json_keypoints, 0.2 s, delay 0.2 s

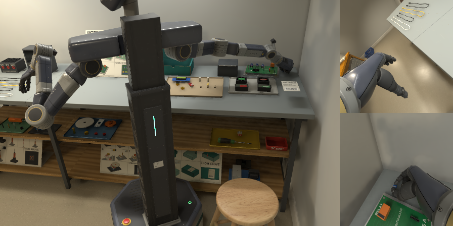R 213 -938 814, 51 -31 -80, -51 -86 0, 1, tips 17 37 122, 16 62 124, 7 43 68, -10 40 61, -21 40 55. L 272 470 942, 0 0 -100, -58 -82 -1, 96, tips 15 12 123, 21 -106 124, 4 -106 125, -13 -107 122, -28 -104 102. Base. Camera -1222 242 1545, 83 -25 -50, -32 -95 -6
{"right": {"points": [152.1, -901.3, 910.3, 218.3, -929.5, 813.7, 207.8, -947.1, 813.8], "thumb": [16.9, 36.9, 122.3], "index": [15.6, 61.5, 123.8], "middle": [6.8, 43.5, 68.3], "ring": [-9.8, 40.1, 60.9], "little": [-21.1, 40.5, 54.6]}, "left": {"points": [272.0, 469.2, 1062.1, 239.0, 422.2, 941.8, 305.7, 517.1, 942.4], "thumb": [15.0, 12.0, 123.1], "index": [21.1, -105.7, 124.2], "middle": [4.0, -106.2, 125.3], "ring": [-12.5, -106.9, 121.5], "little": [-28.1, -104.4, 102.2]}, "base": [0.0, 0.0, 0.000]}

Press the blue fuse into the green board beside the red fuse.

{"right": {"points": [150.8, -899.6, 908.1, 219.3, -923.6, 811.4, 204.3, -948.8, 811.5], "thumb": [15.2, 28.8, 124.3], "index": [14.6, 64.5, 124.8], "middle": [6.8, 43.5, 69.5], "ring": [-9.8, 40.7, 62.8], "little": [-21.5, 39.7, 56.1]}, "left": {"points": [272.0, 468.7, 1062.3, 239.0, 421.7, 942.1, 305.7, 516.5, 942.6]}}
